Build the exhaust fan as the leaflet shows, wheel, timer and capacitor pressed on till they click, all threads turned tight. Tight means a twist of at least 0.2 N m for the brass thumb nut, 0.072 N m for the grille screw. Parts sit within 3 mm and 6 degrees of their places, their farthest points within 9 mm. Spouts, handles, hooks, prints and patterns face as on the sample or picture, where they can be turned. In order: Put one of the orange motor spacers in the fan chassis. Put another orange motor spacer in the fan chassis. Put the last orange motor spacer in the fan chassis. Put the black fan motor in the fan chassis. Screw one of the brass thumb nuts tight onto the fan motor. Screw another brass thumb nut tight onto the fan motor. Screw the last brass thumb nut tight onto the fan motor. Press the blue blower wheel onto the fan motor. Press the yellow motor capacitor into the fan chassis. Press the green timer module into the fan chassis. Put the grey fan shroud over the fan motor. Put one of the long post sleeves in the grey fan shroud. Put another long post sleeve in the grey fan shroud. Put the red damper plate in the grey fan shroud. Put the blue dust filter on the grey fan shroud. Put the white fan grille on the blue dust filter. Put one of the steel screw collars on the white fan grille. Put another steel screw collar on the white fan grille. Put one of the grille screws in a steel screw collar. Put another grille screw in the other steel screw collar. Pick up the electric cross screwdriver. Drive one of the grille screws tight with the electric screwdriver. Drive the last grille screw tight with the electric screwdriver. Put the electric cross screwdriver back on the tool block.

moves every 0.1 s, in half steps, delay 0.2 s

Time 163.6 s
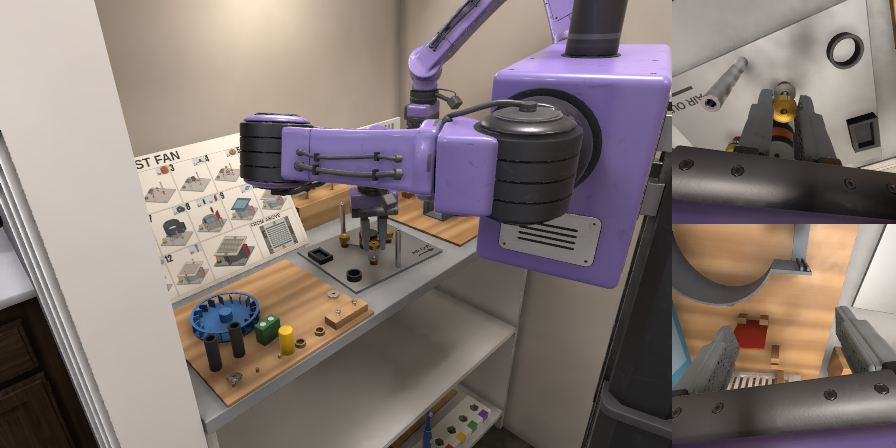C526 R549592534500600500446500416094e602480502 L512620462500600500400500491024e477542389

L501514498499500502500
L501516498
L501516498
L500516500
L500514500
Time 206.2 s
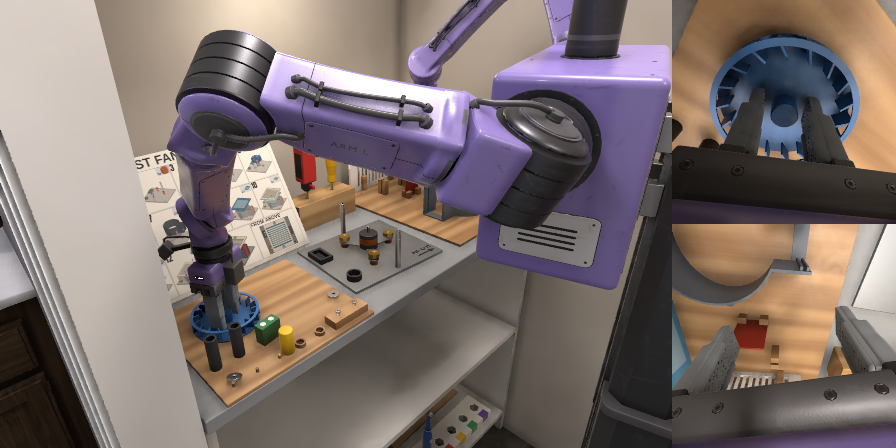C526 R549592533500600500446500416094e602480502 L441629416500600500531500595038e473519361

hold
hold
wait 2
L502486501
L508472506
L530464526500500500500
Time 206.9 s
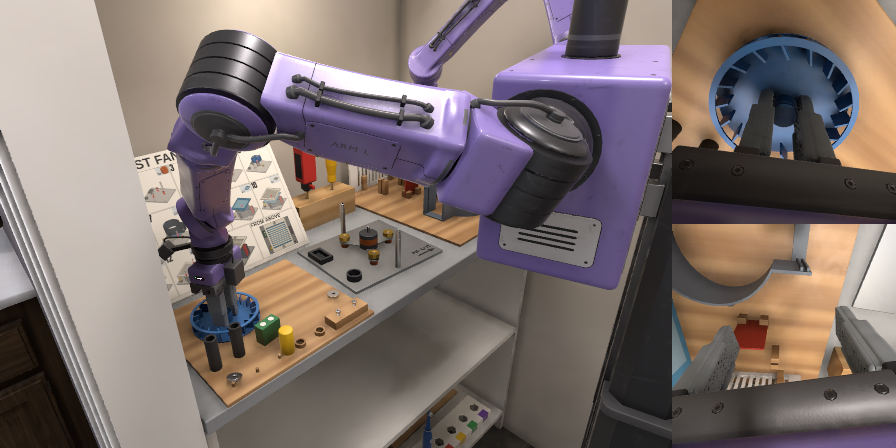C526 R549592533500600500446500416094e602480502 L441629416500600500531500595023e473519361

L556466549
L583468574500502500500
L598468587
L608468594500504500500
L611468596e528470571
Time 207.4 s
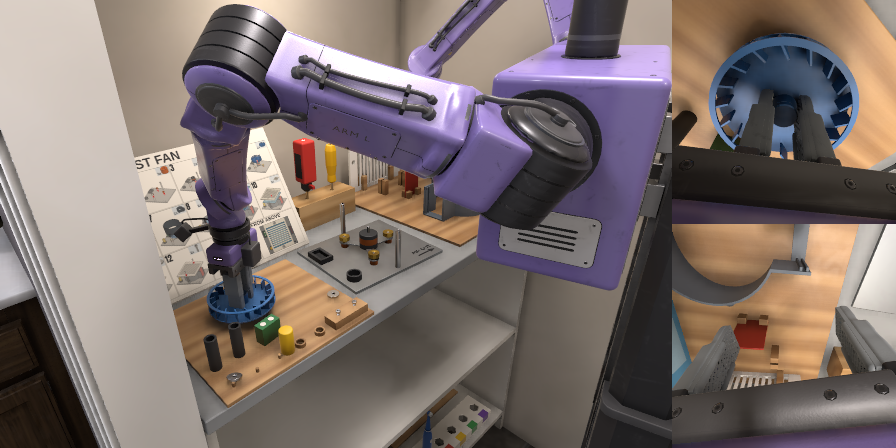C526 R549592533500600500446500416094e602480502 L450623424500600500532500595023e475514364

L612468597
L611468596501504498500
L611468596
L611466596
L612466597500502500500
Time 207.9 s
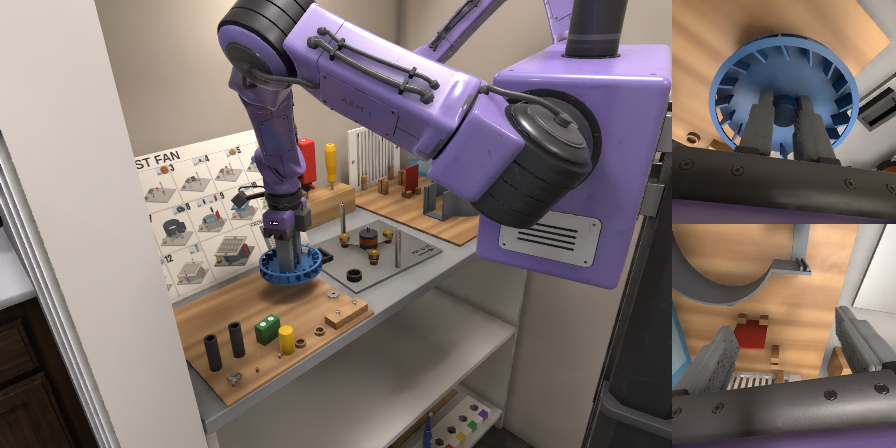C526 R549592533500600500446500416094e602480502 L472617443500600500534500594023e481507378

L612468597
L612468597500504500500
L609468595
L602470587501504498500
L590474577
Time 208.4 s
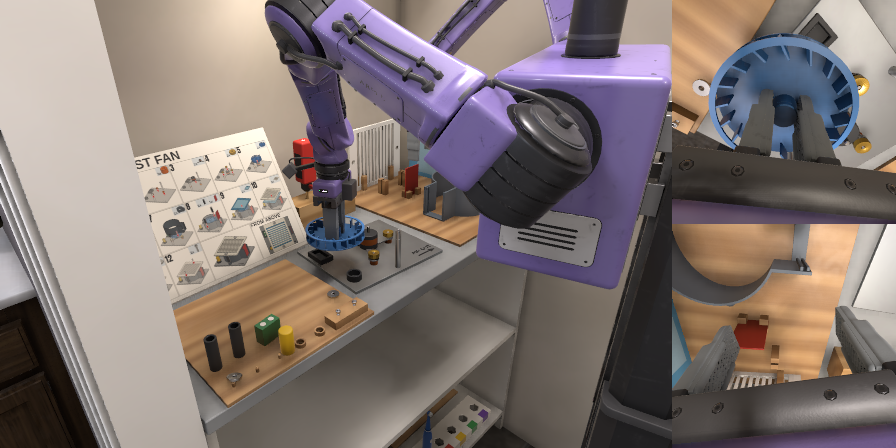C526 R549592533500600500446500416094e602480502 L494610462499600500535500594023e491504394

L570480560
L550486543
L529492525
L512496511500502500500
L503498502
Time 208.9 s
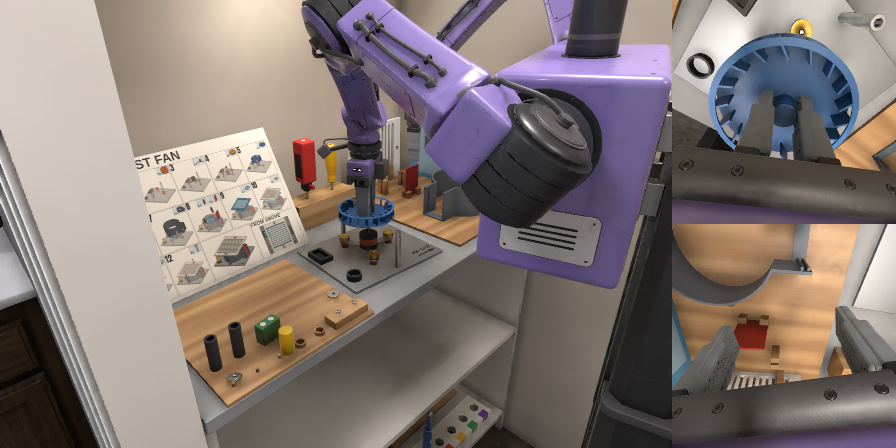C526 R549592534500600500446500416094e602480502 L510606475500600500537500593023e501505405

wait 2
L500500500
L500504500
L500508500
L500512500
L500514500
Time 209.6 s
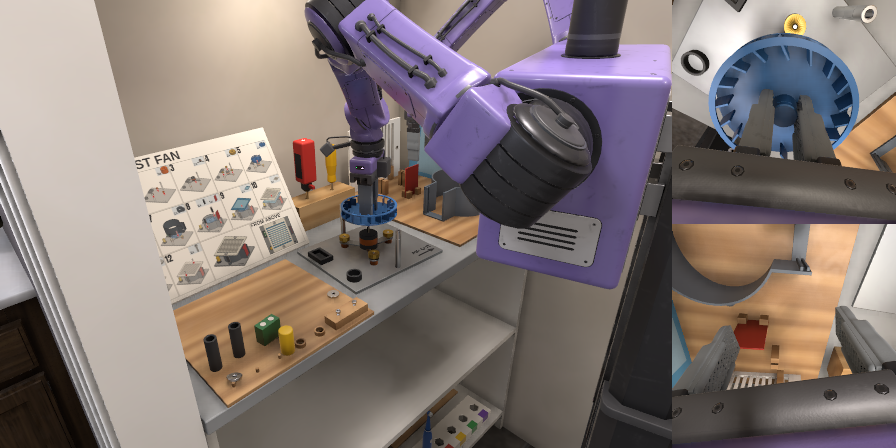C526 R549592533500600500446500416094e602480502 L510605476500600500537500593023e502505406

L500516500
L500516500
L500516500
L500514500
L500514500
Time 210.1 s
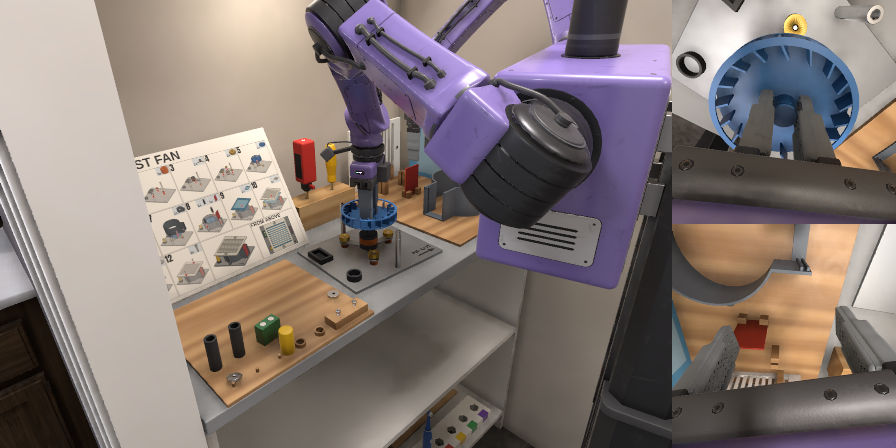C526 R549592533500600500446500416094e602480502 L510608476500600500537500593023e502507407

L500514500
L500516500
L500516500e495512504
L500516500e493514503
L500514500
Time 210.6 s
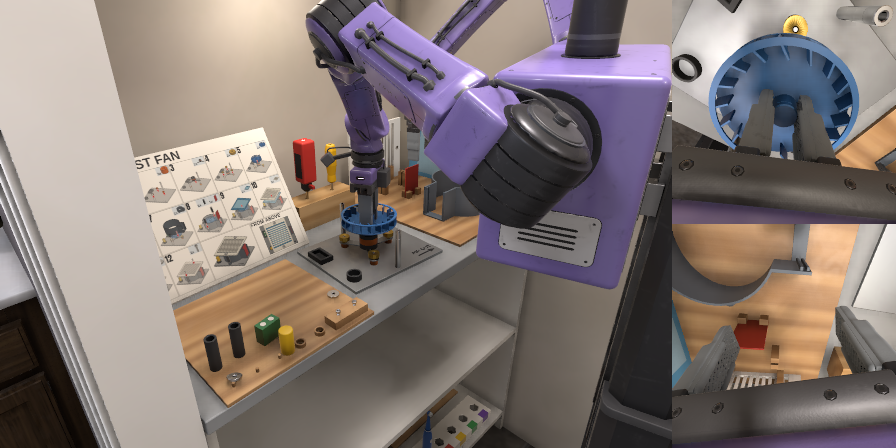C526 R549592533500600500446500416094e602480502 L510611477500600500537500593023e502508408

L500514500
L501514498
L501518498
L503520500
L503516500
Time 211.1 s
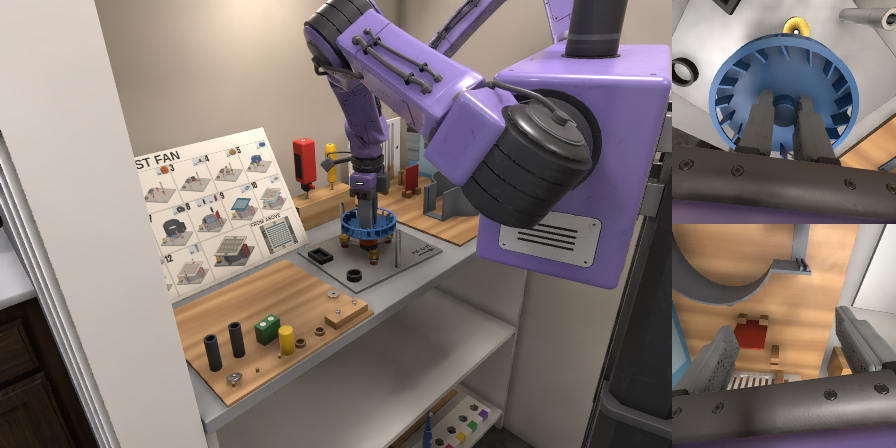C526 R549592533500600500446500416094e602480502 L510614477500600500537500593023e501510409

hold
hold
hold
L503508500
L503516500
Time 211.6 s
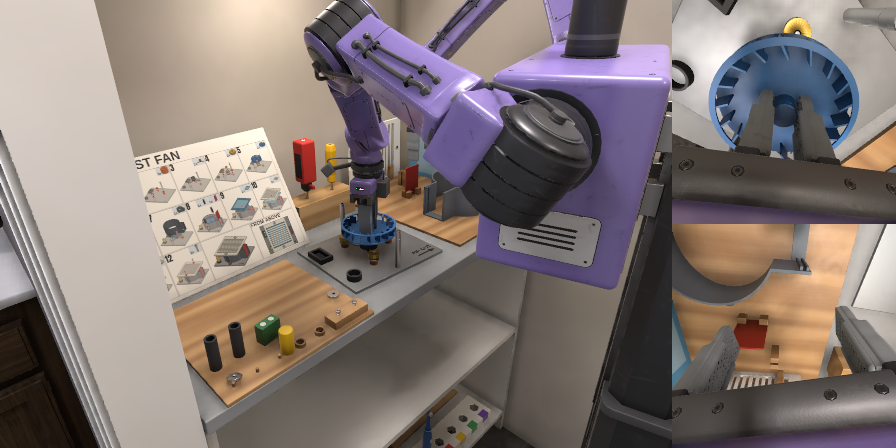C526 R549592533500600500446500416094e602480502 L510617477500600500537500593023e501512410

L503524500
L503530500
hold
L503530500
hold
L503528500
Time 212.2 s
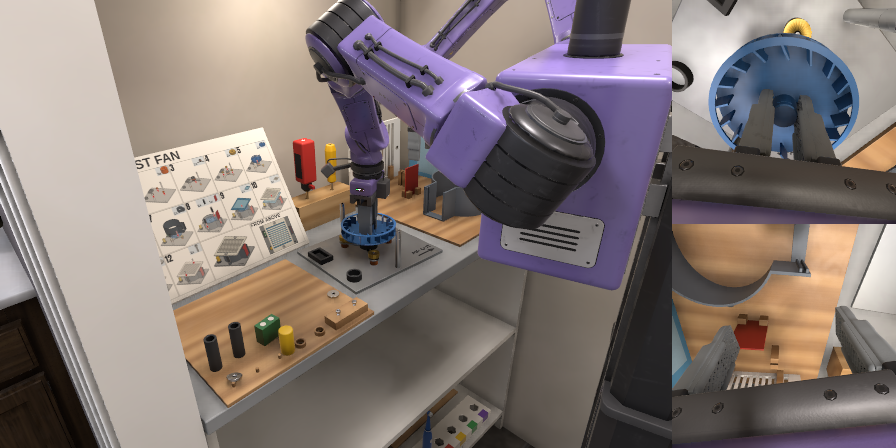C526 R549592533500600500446500416094e602480502 L510617477500600500537500593023e501513410

L503520500
L503512500
L503504500
L503498500
hold
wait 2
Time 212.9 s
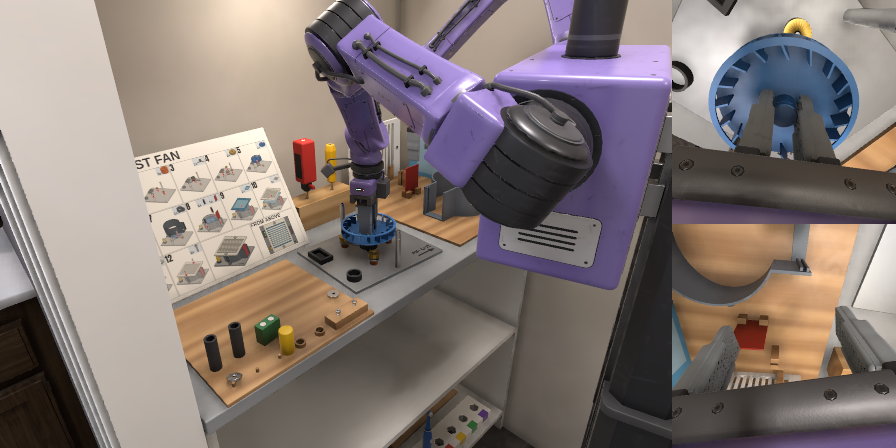C526 R549592533500600500446500416094e602480502 L510617477500600500537500593023e501512410

L503498500500500500512
hold
hold
hold
hold
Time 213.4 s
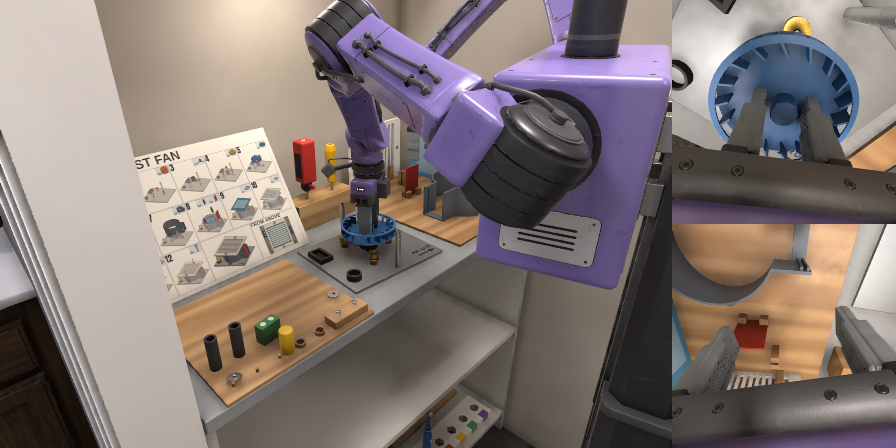C526 R549592533500600500446500416094e602480502 L510617477500600500537500593035e501512410

hold
L500484500
L500468497
L494448488500496500500
L486440471500494500500
L472454439500492500500
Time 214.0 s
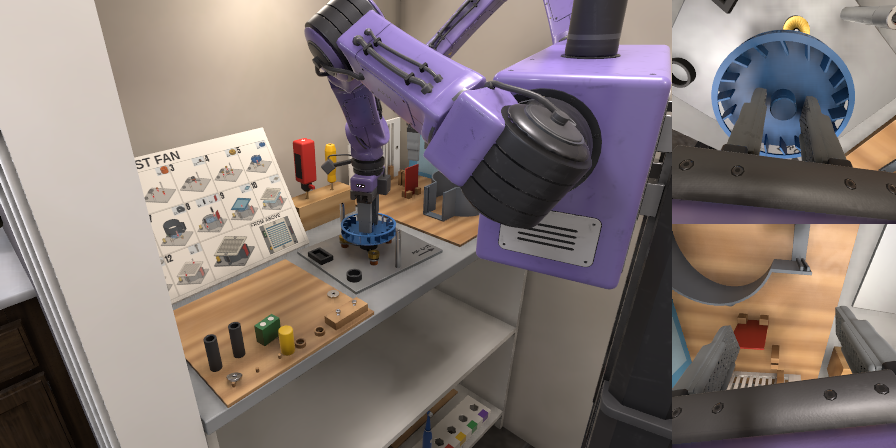C526 R549592534500600500446500416094e602480502 L510614477500600500537500593035e501511409

L460474408500490500500
L448494384498490499500
L443502373498490499500
L442506371498490499500
L444506369498488499500
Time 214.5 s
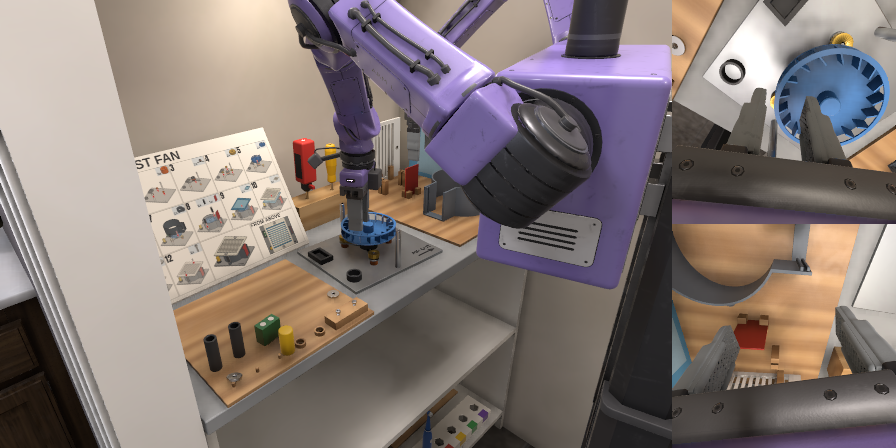C526 R549592533500600500446500416094e602480502 L503607462499600501531500595035e498500398

L444506369498488499500
L444504369500488500500e473476397
L442504368500490500500
L442506368499490502500
L442506368497490500500
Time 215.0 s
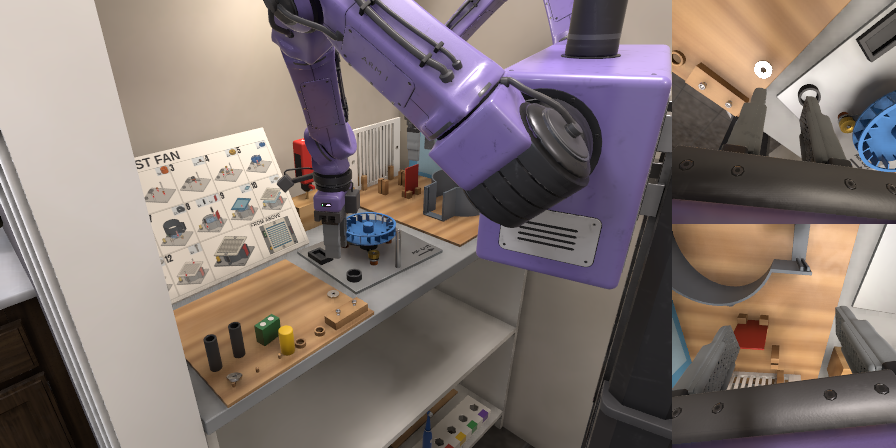C526 R549592534500600500446500416094e602480502 L492608436500600501524499597035e491493380

L442506371497488500500
L442506371498488499500
L443506373498488499500
L448508384497490500500
L454512399499492502500
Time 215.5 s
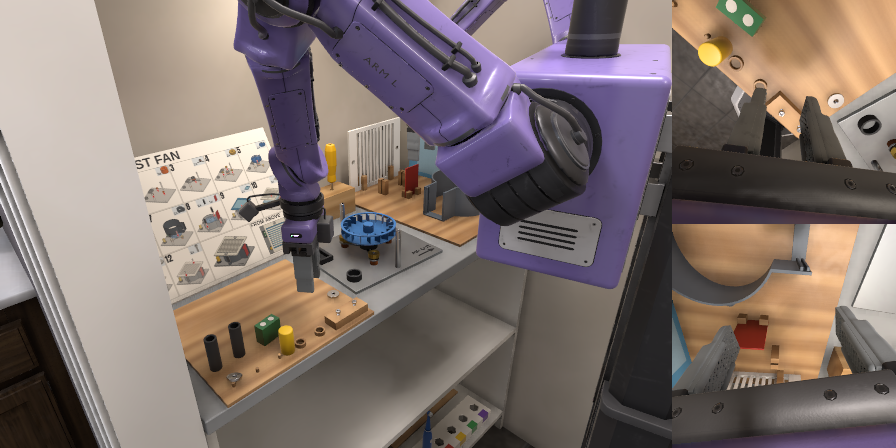C526 R549592534500600500446500416094e602480502 L480609411500600501516499599035e489491358

L468520428499494502500
L480526456
L490522480497496500500
hold
hold
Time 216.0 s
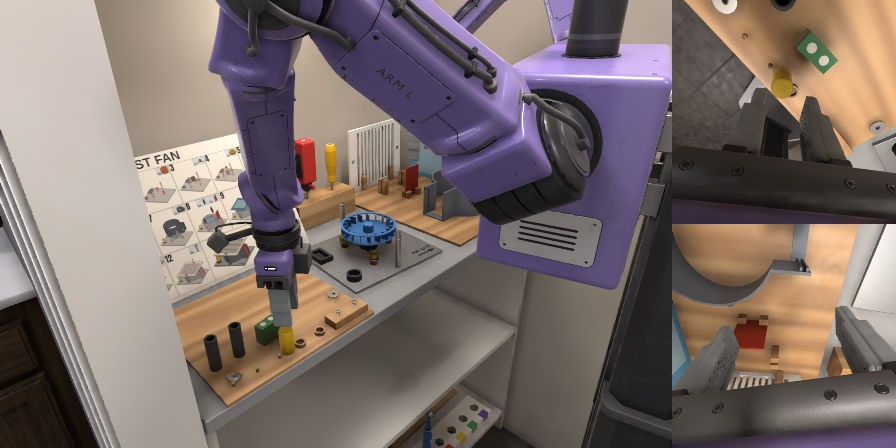C526 R549592533500600500446500416094e602480502 L473613394500600501512499599035e489492343

hold
hold
L498514499e490510503
L497530500500502500500
L497546500
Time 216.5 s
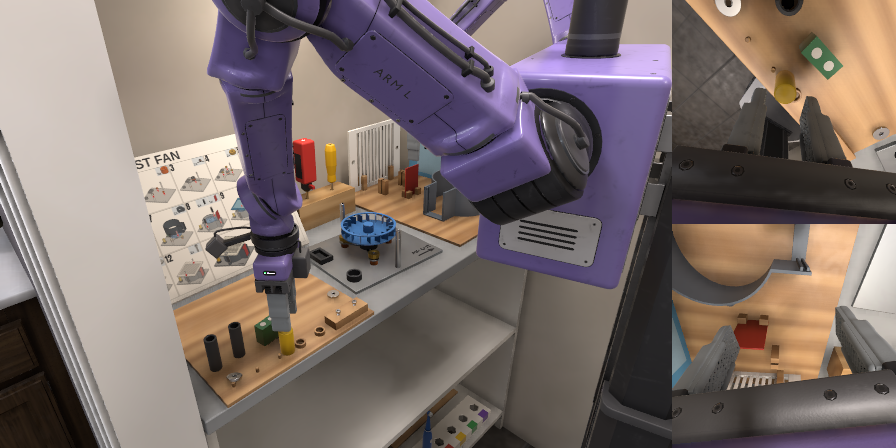C526 R549592533500600500446500416094e602480502 L473614394500600500510500599035e488493344

L497554500
L499552502
L500542503
L502526501
hold
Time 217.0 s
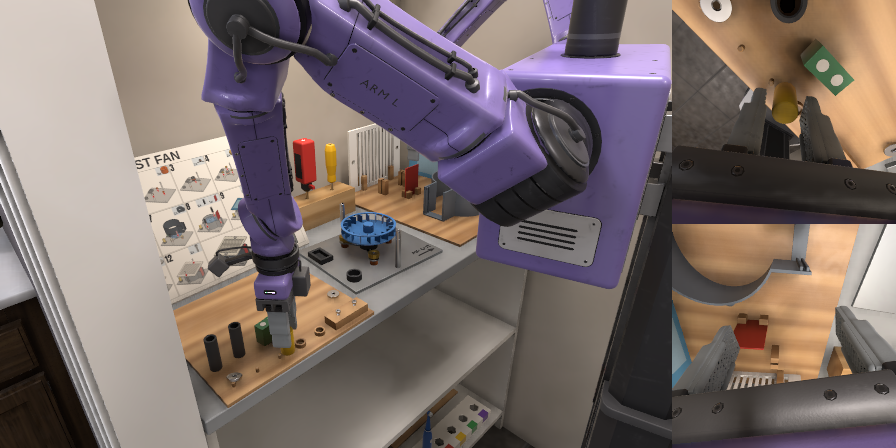C526 R549592533500600500446500416094e602480502 L472623394500600500511500599035e484497348

hold
L500500500500500500465
L500500500
hold
hold
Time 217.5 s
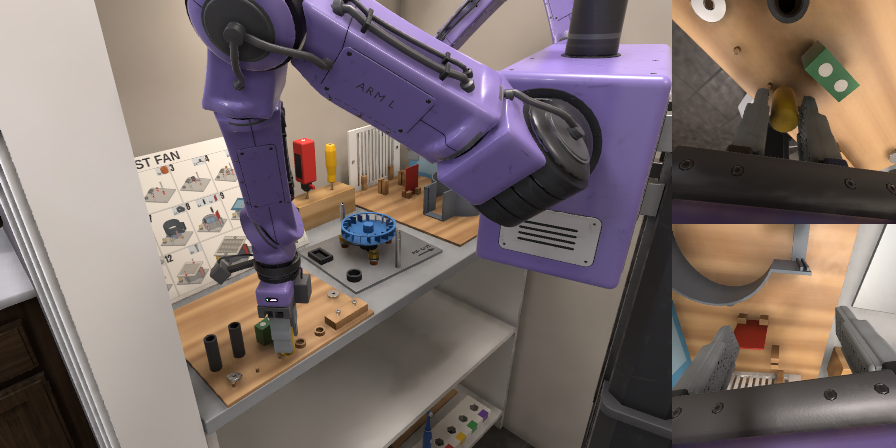C526 R549592533500600500446500416094e602480502 L472625394500600500511500599023e483499351

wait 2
L500486500
L502470501500502500500
L510456520500508500500
L523454543500514500500
L542464576500520500500
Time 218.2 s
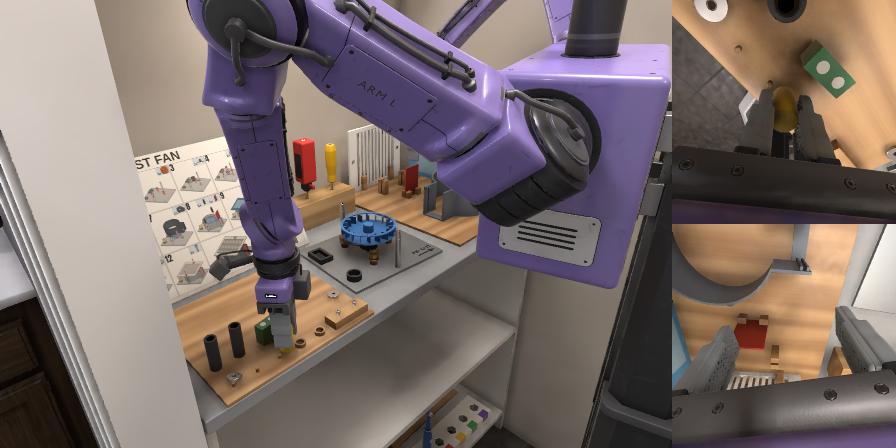C526 R548592533500600500446500416094e602480502 L472623394500600500512500599023e483498350

L556478601500522500500
L564490617500524500500e499500590
L568494625501524498500
L570496626501524498500
L570496629503524500500
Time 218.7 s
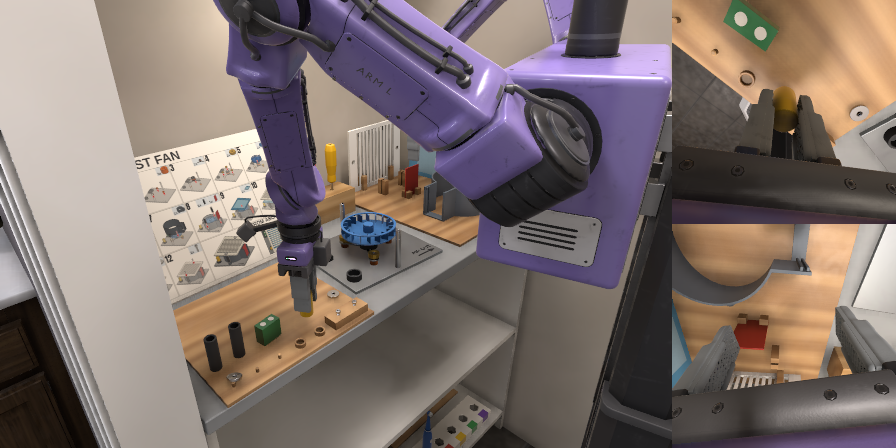C526 R549592534500600500446500416094e602480502 L481617411500600499525501597023e486495359

L572496627503524500500
L570496626501524498500
L562498616501522498500
L554504600501520498500
L539514569503514500500
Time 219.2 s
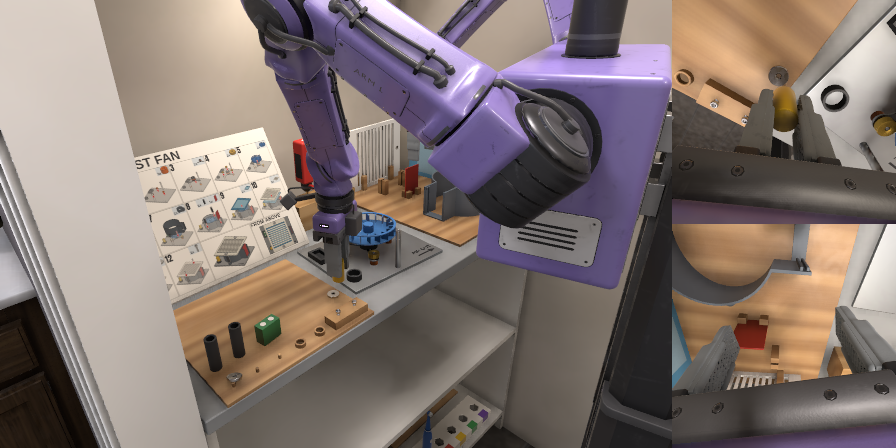C526 R549592533500600500446500416094e602480502 L495616436500600499541501591023e488497379

L524522542503510500500
L509520519502506501500
L503512507500504500500
hold
L500502500
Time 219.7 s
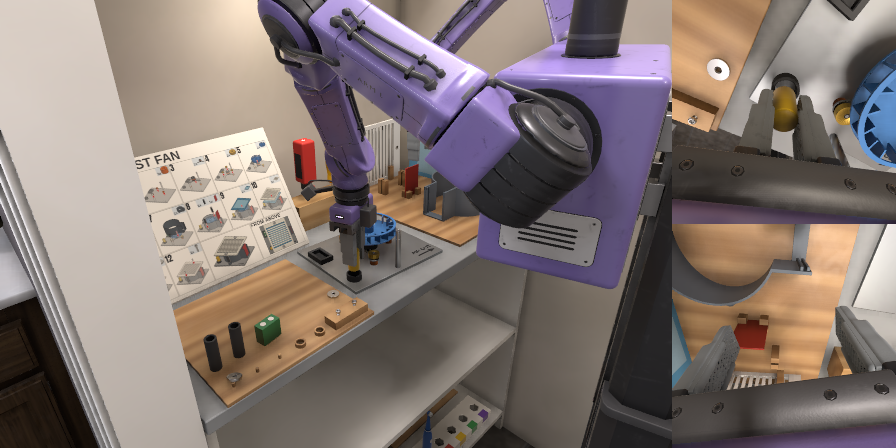C526 R549592533500600500446500416094e602480502 L501619447500600500549500587023e490502391

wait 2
L500502500
L501506498
L501512498
L501514498
L502516501
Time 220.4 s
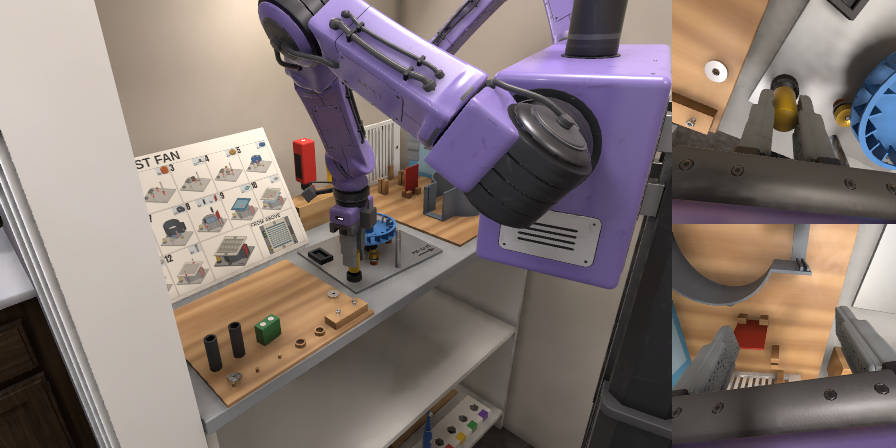C526 R549592533500600500446500416094e602480502 L501620447500600500549500587023e490503391

L500514500
L500514500
L501516498
L503516500
L503514500
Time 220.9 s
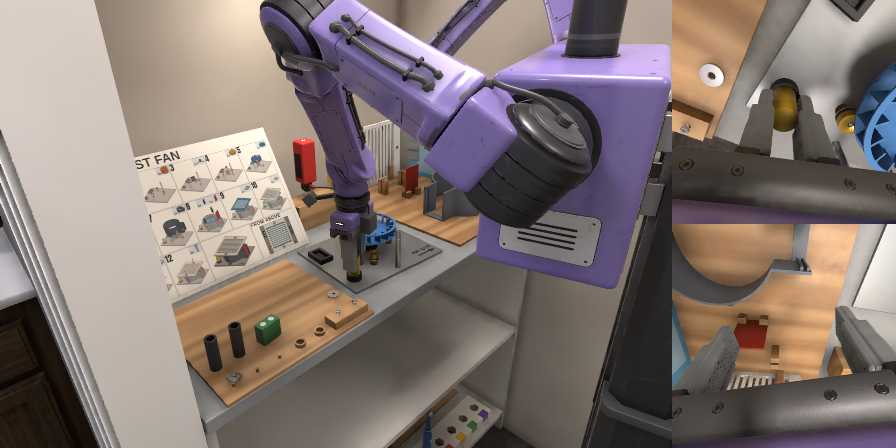C526 R549592533500600500446500416094e602480502 L501623447500600500549500587023e490505393

hold
hold
hold
L501510498
L501518498
L501524498e493520507
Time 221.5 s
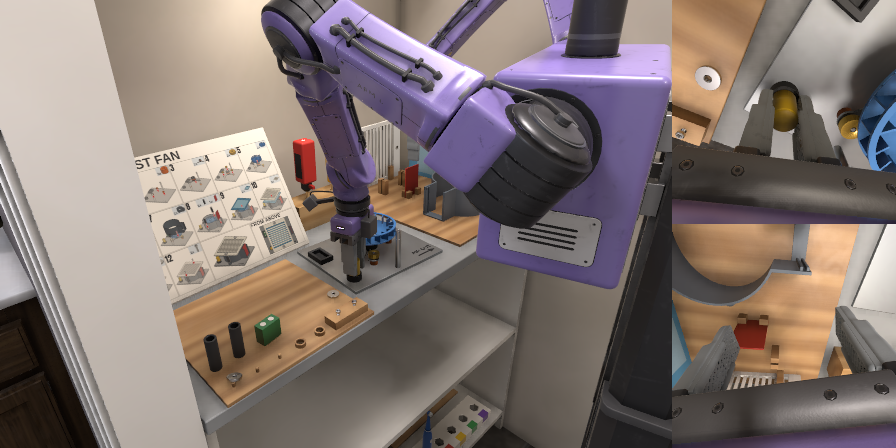C526 R549592533500600500446500416094e602480502 L501625447500600500549500587023e490506394

L501530498
L504530498
hold
hold
hold
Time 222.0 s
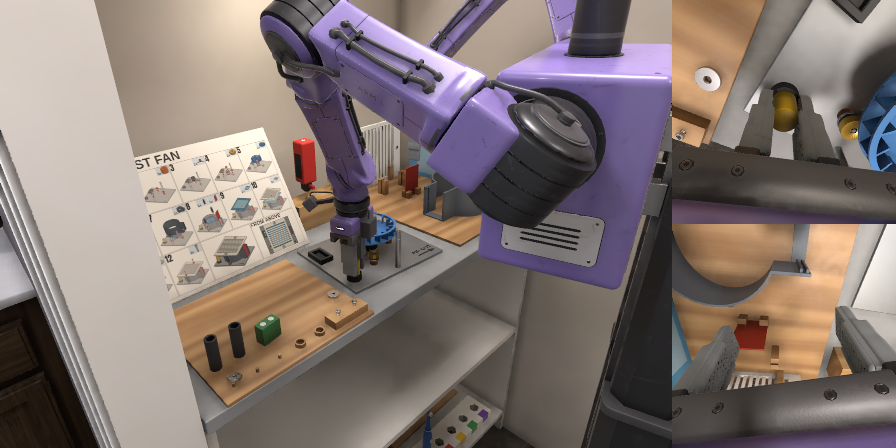C526 R549592533500600500446500416094e602480502 L501625447500600500549500587023e489507394

L504522498
L504514498
L504506498
L504500498
L504498498
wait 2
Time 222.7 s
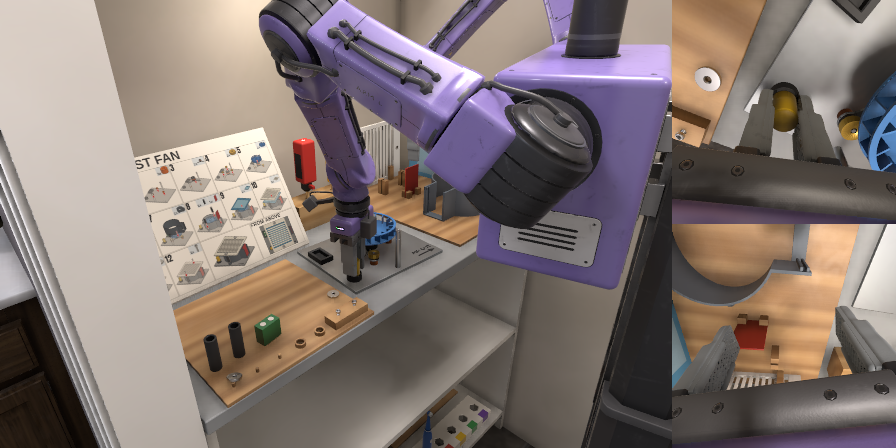C526 R549592533500600500446500416094e602480502 L501625447500600500549500587023e489506394

hold
L501498498500500500500
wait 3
L501500498500500500512
hold
hold
L500500500
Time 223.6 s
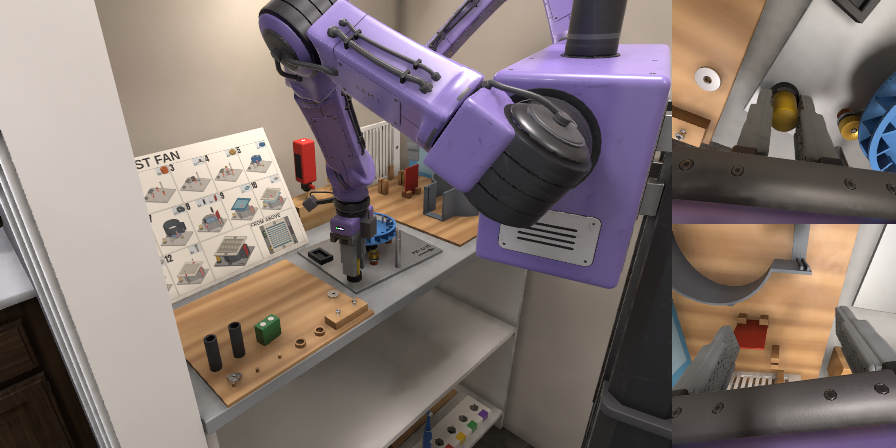C526 R549592534500600500446500416094e602480502 L501625447500600500549500587035e490506394

hold
hold
L500482500
L501466498500498500500
L501448498500488500500
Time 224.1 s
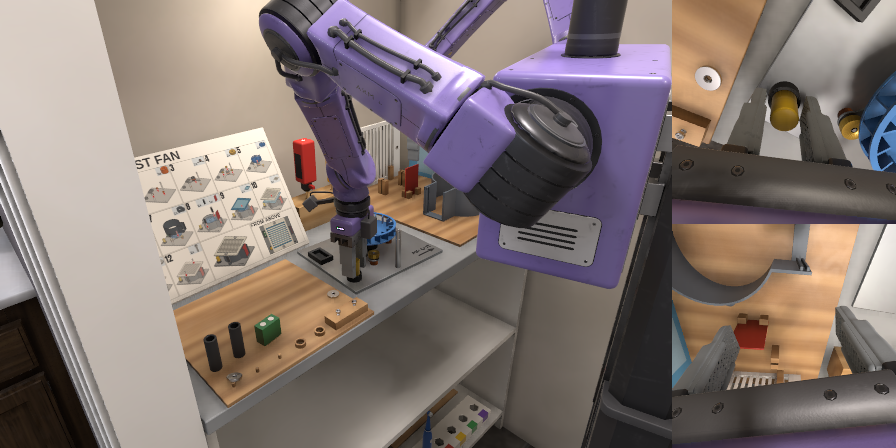C526 R549592533500600500446500416094e602480502 L501625447500600500549500587035e490506394

L499442494500476500500
L486450482500464500500
L474464467500456500500
L460482452498450499500
L452492444498448499500
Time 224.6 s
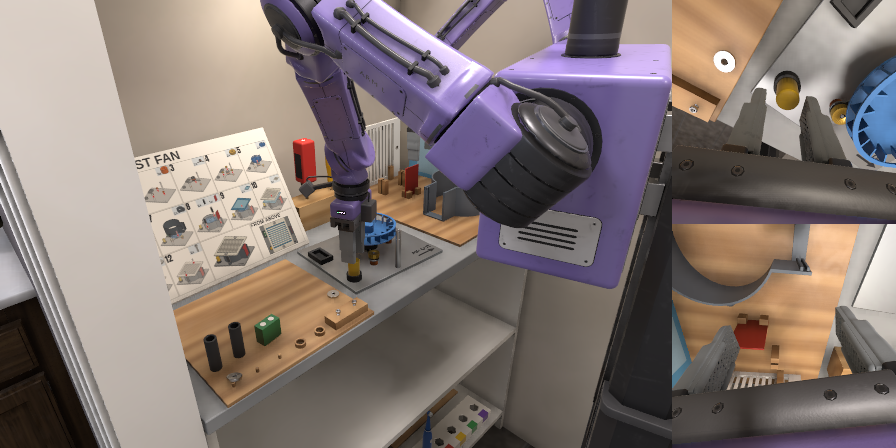C526 R549592533500600500446500416094e602480502 L500615446500600500537500593035e491500390

L448498438500448500500
L446500437500448500500
L448502436500448500500
L446502435500448500500
L446502435500448500500
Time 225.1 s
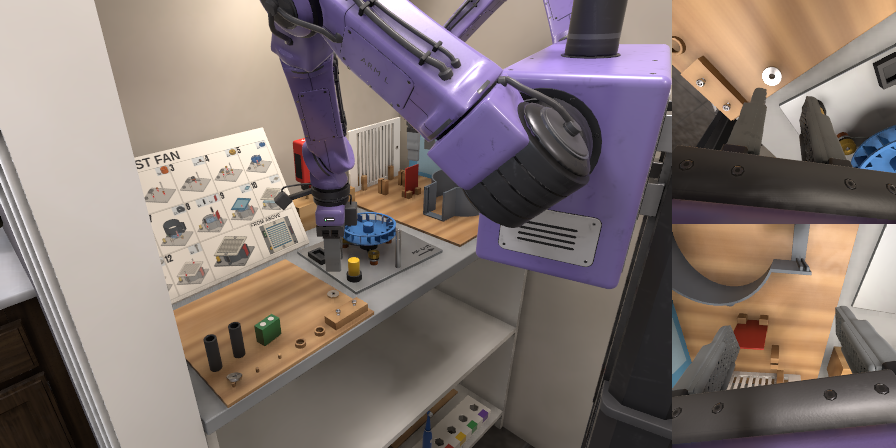C526 R549592533500600500446500416094e602480502 L491614435500600500503500600035e491495382

L446502435500448500500
L448502436500448500500
L445502436500448500500
L448502436500448500500
L448502436500448500500
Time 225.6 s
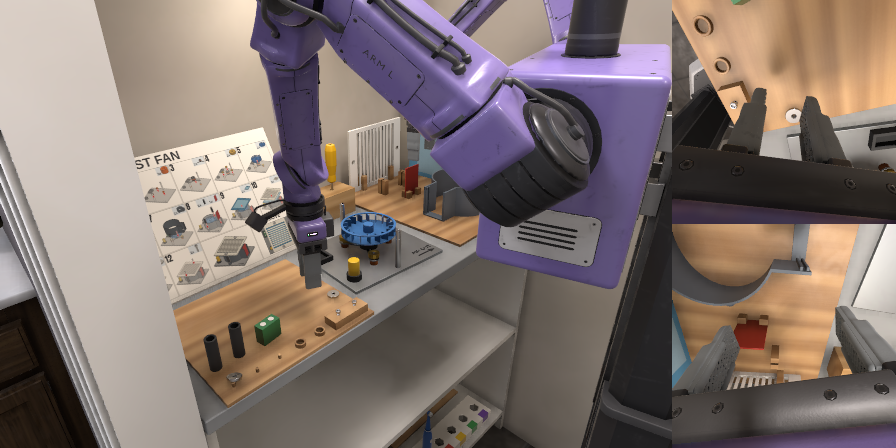C526 R549592533500600500446500416094e602480502 L480614422500600501467500594035e490492374

L448502436499448502500e495498462
L448502436500448500500e494500464
L450502442500452500500e496500468
L456500449500458500500e499500474
L466500458499468502500e498500482
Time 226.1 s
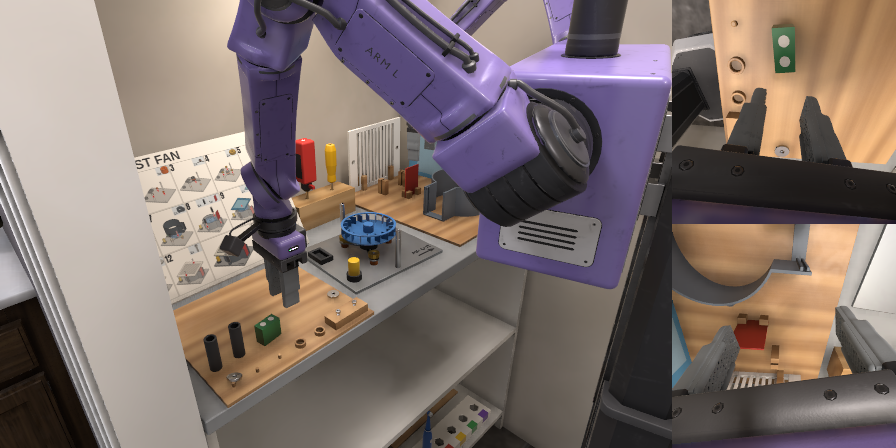C526 R549592533500600500446500416094e602480502 L469615409500600501436499576035e489491366

L476500471499476502500e499500487
L486500482e499500494
L493500493500492500500
hold
hold
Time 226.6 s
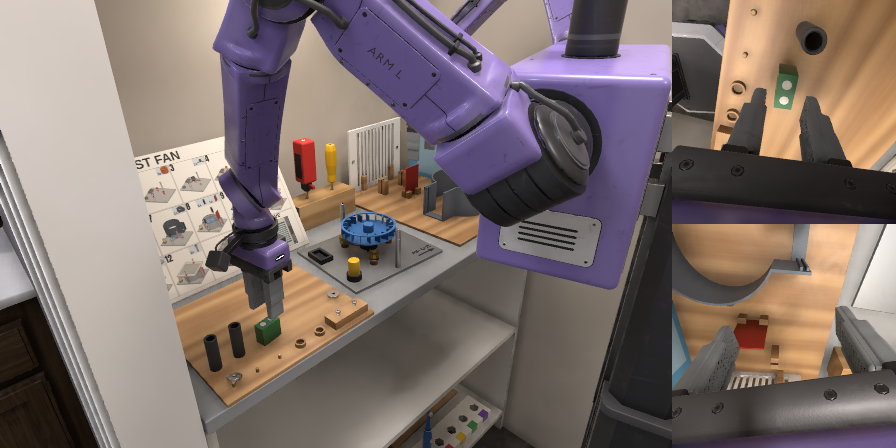C526 R549592533500600500446500416094e602480502 L463615403500600501422499563035e489491362

hold
L500514500498500499500
L500530500
L500546500498502499500
L501554498
L500550500
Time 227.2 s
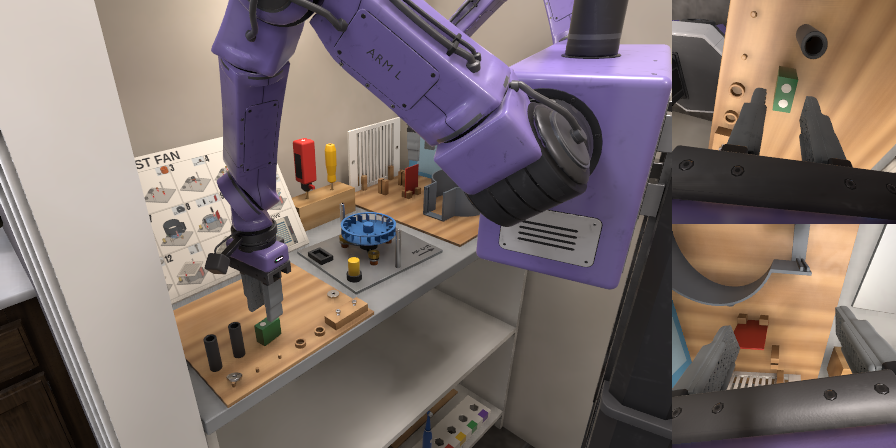C526 R549592533500600500446500416094e602480502 L463616402500600500421500562035e488492363

L501542498
L501526498
hold
L500504500
L500500500500500500465
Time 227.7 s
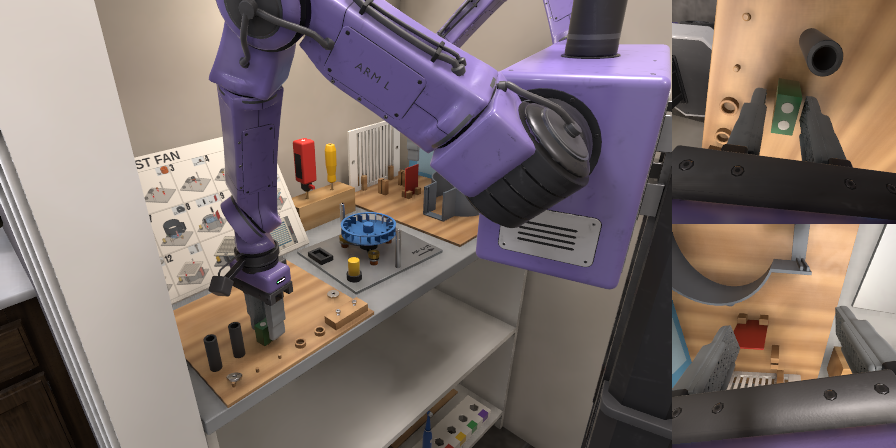C526 R549592533500600500446500416094e602480502 L463626402500600500422501562035e485497368

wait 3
L500500500
hold
hold
L500488500500498500500
L500476503500494500500
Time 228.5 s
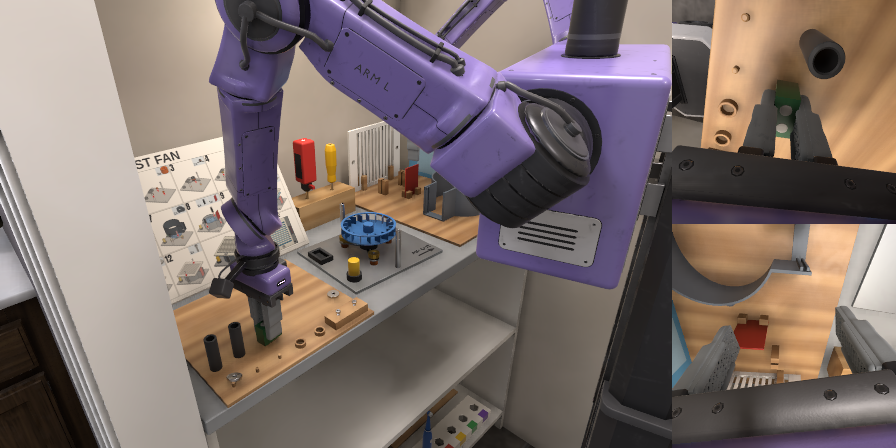C526 R549592533500600500446500416094e602480502 L463626402500600500422501562019e484498368

L506472519500484500500
L513478541500476500500
L519486563500464500500
L522490579500458500500
L525492589500454500500
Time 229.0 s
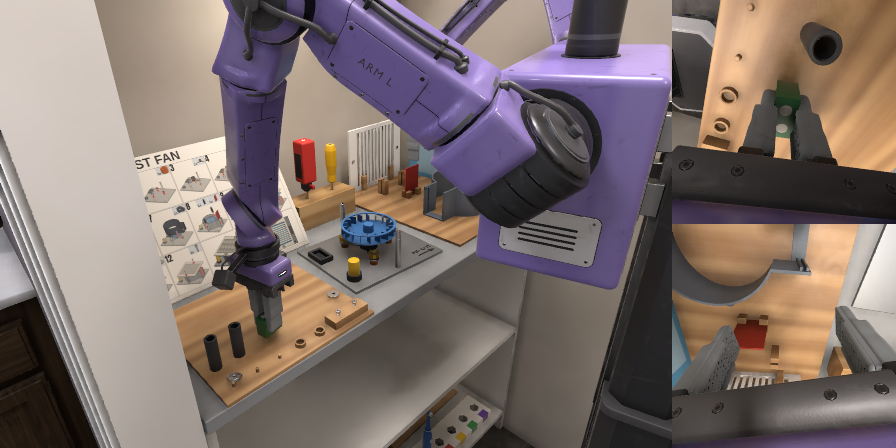C526 R549592533500600500446500416094e602480502 L464623404500600500418500557019e486495369

L528492591500452500500
L528492591500452500500
L528494591502452501500
L528494591502452501500
L527494593502452501500
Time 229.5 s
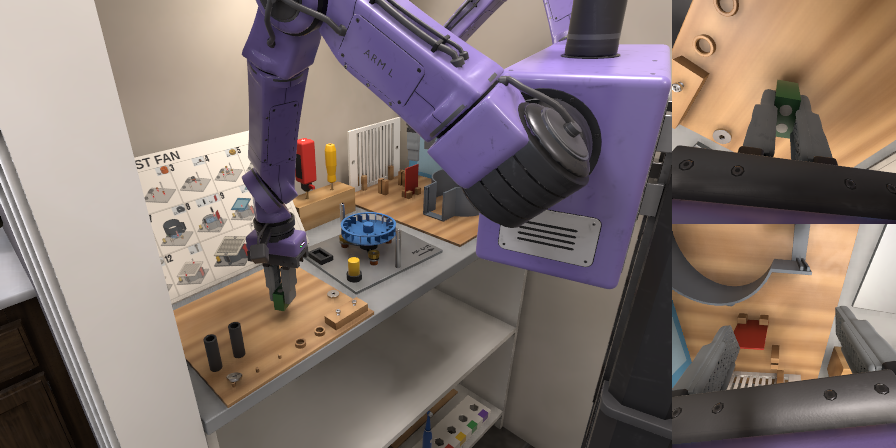C526 R549592533500600500446500416094e602480502 L469621421500600499404500529019e492495383

L527492593500452500500
L527492593501452498500
L528492591501452498500
L528494591502452501500
L528494591502452501500
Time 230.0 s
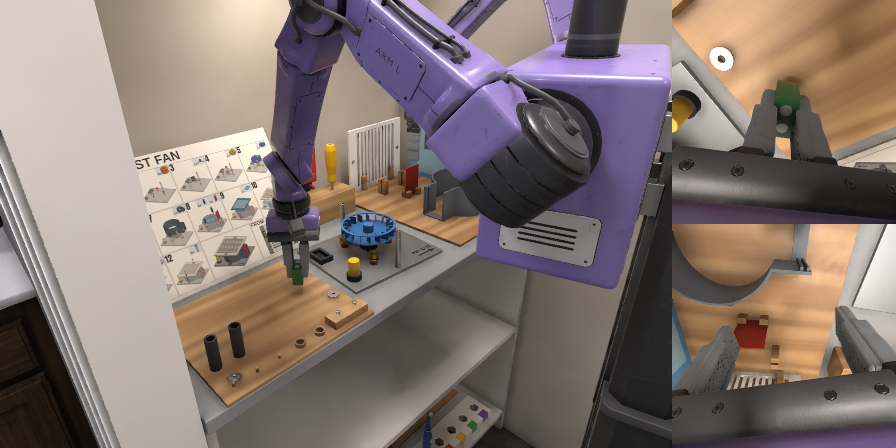C526 R549592533500600500446500416094e602480502 L474620440500600499400500496019e499497396

L527494593502452501500e525528545
L527492593500452500500e510534534
L525494589500454500500e500538527
L521502574500456500500e497540525
L517510556502462501500e496534519
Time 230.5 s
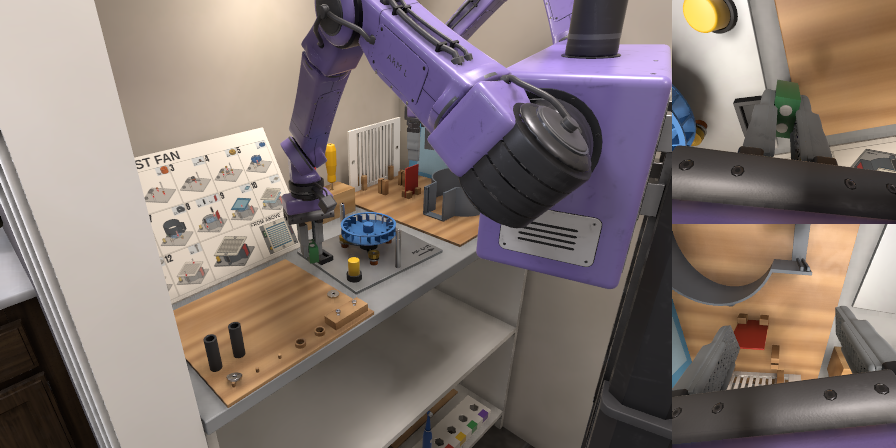C526 R549592534500600500446500416094e602480502 L480618458500600499407500463019e505502407

L512518535503470500500e492530514
L504518518502480501500e491524509
L501514508500488500500
L500508503500494500500
hold
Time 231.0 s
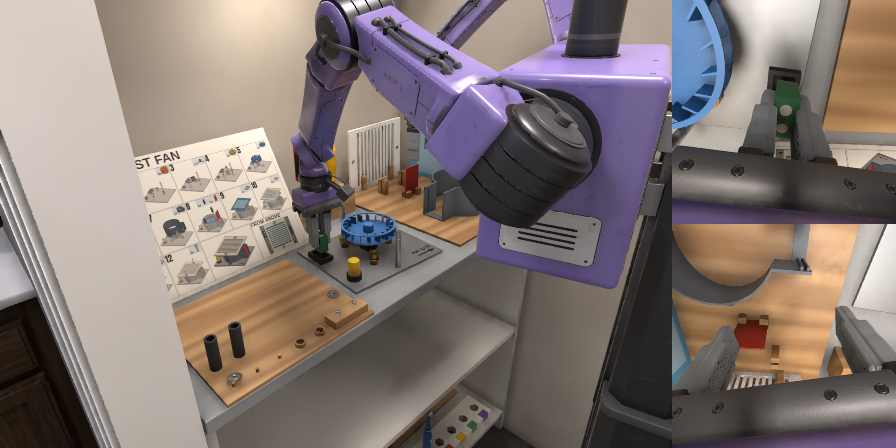C526 R549592534500600500446500416094e602480502 L483620469500600499419500442019e504509411

hold
hold
L501502498
L500506497
L500512497e490508497
L501514498e488510496
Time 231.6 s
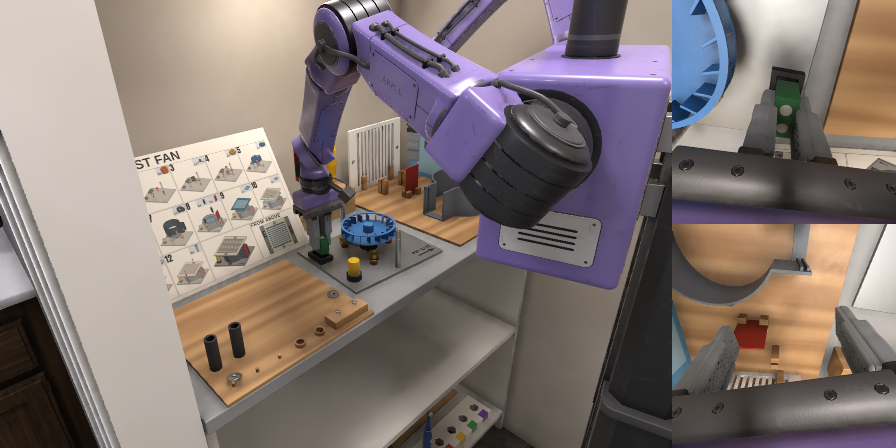C526 R549592533500600500446500416094e602480502 L483621469500600499420500439019e504510411

L500514500e486512495
L500512500502502501500
hold
hold
hold
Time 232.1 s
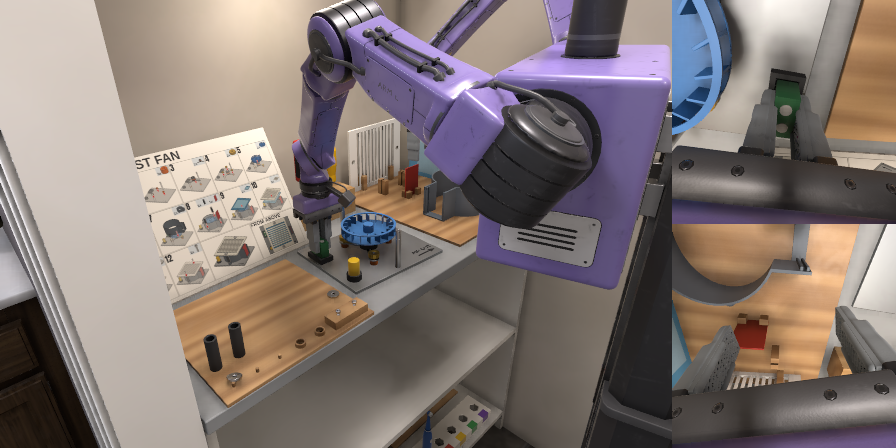C526 R549592534500600500446500416094e602480502 L483624469500600500420500440019e502512410

L501510498
L501516498e488514499
L501522498e484520498
L501528498e482524497
L501532498
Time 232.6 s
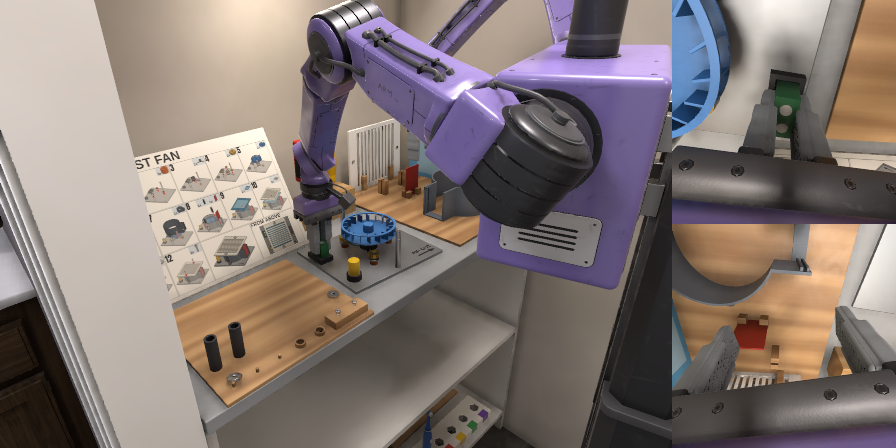C526 R549592533500600500446500416094e602480502 L483624469499600500420500440019e501512410

L501534498
L501530498
hold
hold
hold
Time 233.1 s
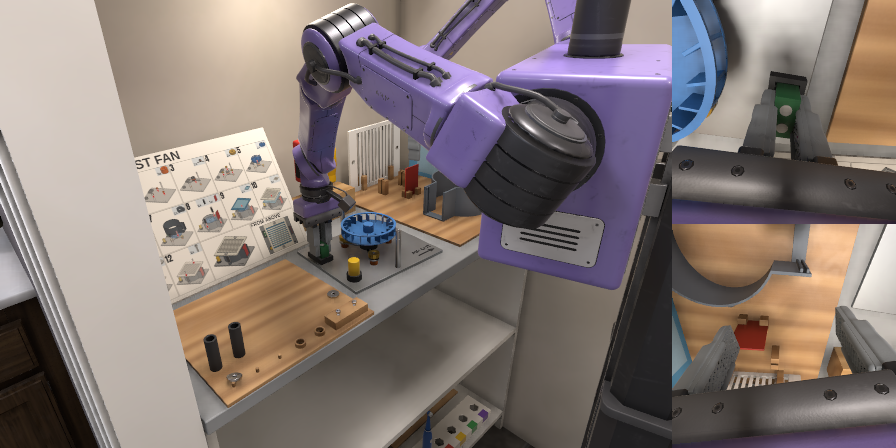C526 R549592533500600500446500416094e602480502 L483626469500600500420500440019e499515410

L502520497
L502512497
L502504497
L502498497
L502496497
hold
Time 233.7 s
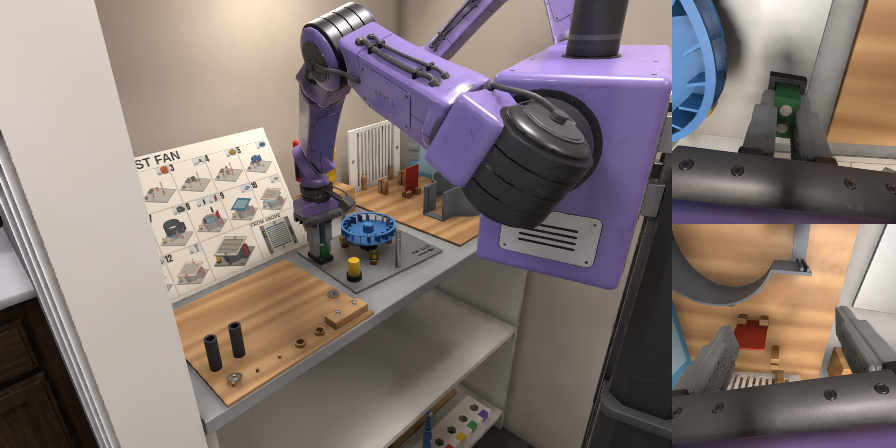C526 R549592533500600500446500416094e602480502 L483626469500600500420500440019e499514409

hold
hold
L501498498500500500500
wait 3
L501498498500500500512
hold
hold
